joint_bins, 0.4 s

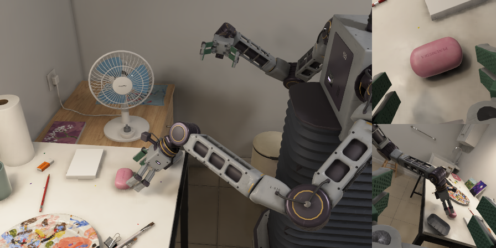R joints 12 34 5 116 116 -77 118, 494 -173 289, 10 99 -7, 98 -9 17, 112. L joints 40 36 -45 94 -159 66 45, 743 229 41, 71 4 -71, 5 -100 0, 112. Torso joints 247. Camera 487 1108 810, 9 -84 -54, -100 -10 0

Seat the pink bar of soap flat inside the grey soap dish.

128 128 128 128 128 128 128 255 138 114 126 109 120 130 133 255 128
